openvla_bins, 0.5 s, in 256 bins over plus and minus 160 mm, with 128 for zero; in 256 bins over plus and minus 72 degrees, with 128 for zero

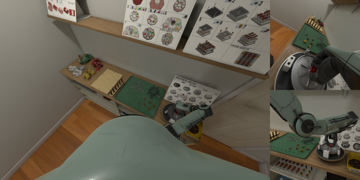R 401 210 870, 0 56 83, -68 -61 41, 22, tips 19 33 149, 31 74 150, 8 75 150, -13 48 80. Base. Camera 1807, 0 -56 -83

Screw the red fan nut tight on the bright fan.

128 129 128 128 151 162 6 129 140 125 127 124 126 128 122 125 128 128 125 128 128 128
